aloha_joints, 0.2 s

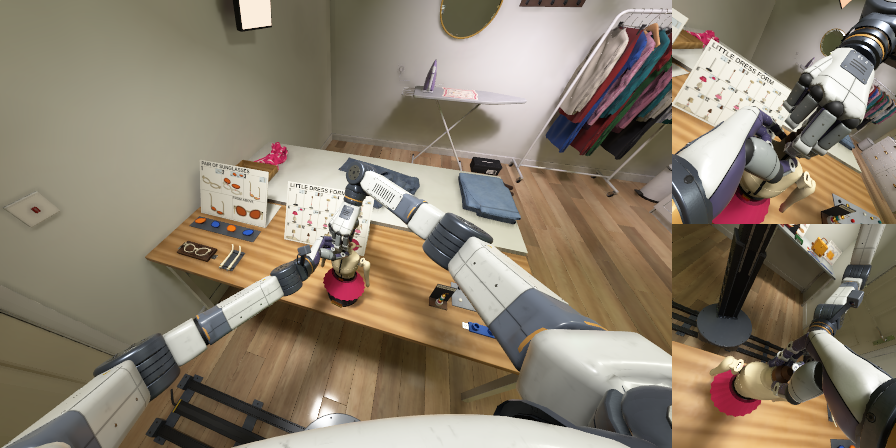R joints 65 13 -61 44 91 -103 -113, 581 -111 329, 0 0 -100, -78 62 0, 23, tips 15 25 125, 24 61 126, 6 66 126, -10 40 66, -21 39 59. L joints 36 20 -68 80 -9 -10 129, 583 -102 302, 8 -93 -35, -100 -9 0, 19, tips 16 -24 124, 15 -70 125, 6 -45 63, -10 -43 56, -22 -42 51. Torso joints 921. Base. Head -8 46. Camera 129 -12 894, 69 -10 -72, -14 -99 0
[0.632, 0.346, -1.188, 1.394, -0.152, -0.176, 2.254, 0.19, 0.016, -0.024, 0.124, 0.015, -0.070, 0.125, 0.006, -0.045, 0.063, -0.010, -0.043, 0.056, -0.022, -0.042, 0.051, 1.133, 0.233, -1.059, 0.776, 1.584, -1.801, -1.968, 0.24, 0.015, 0.025, 0.125, 0.024, 0.061, 0.126, 0.006, 0.066, 0.126, -0.010, 0.040, 0.066, -0.021, 0.039, 0.059, 0.921, 0.000, 0.000, 0.000, -0.141, 0.799]

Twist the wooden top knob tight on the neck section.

[0.633, 0.347, -1.190, 1.393, -0.150, -0.175, 2.255, 0.04, 0.019, -0.056, 0.112, 0.020, -0.038, 0.113, 0.006, -0.045, 0.062, -0.010, -0.043, 0.056, -0.021, -0.041, 0.052, 1.134, 0.230, -1.060, 0.769, 1.583, -1.800, -1.971, 0.08, 0.016, 0.035, 0.123, 0.024, 0.058, 0.125, 0.006, 0.060, 0.124, -0.010, 0.040, 0.066, -0.021, 0.038, 0.059, 0.921, 0.000, 0.000, 0.000, -0.140, 0.799]
